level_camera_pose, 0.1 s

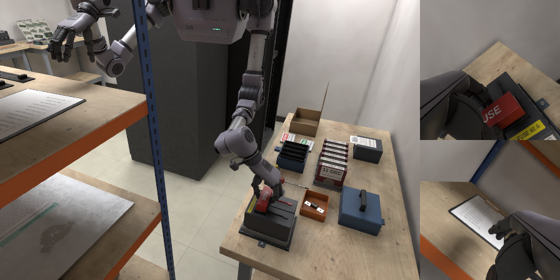R -408 212 833, -11 97 -23, -33 -26 -91, 96, tips 15 -12 123, 26 105 124, 5 106 125, -16 106 122, -40 102 103. L 187 631 662, 0 100 1, -91 0 42, 26, tips 15 -27 124, 22 -68 125, 5 -68 125, -12 -43 56, -28 -40 51. Base. Camera 755, 0 52 85, 100 0 0
R398553458489597477467474409096t500500500i500500500m500500500r500500500l500500500 L547658416500600501409500542026t500500500i500500500m500500500r500500500l500500500 B500500500

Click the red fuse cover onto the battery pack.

L547659416500600501409500542011t505463484i498519493m500519492r500501500
